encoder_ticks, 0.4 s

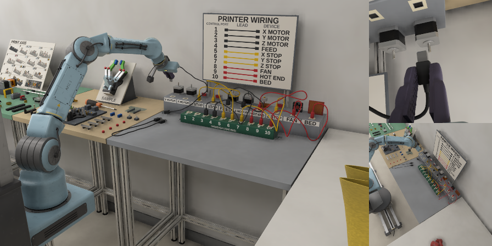R joints -16 41 -39 66 31 50 -43, 786 -37 1032, 66 0 -75, -1 100 -1, 15. Torso joints 399. Base. Camera -639 -989 1419, 80 49 -34, 52 -86 -1
1869,2520,1608,2797,2402,2613,1557,15,399,0,0,2048

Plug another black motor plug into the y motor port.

1883,2557,1654,2836,2465,2515,1545,0,399,0,0,2048
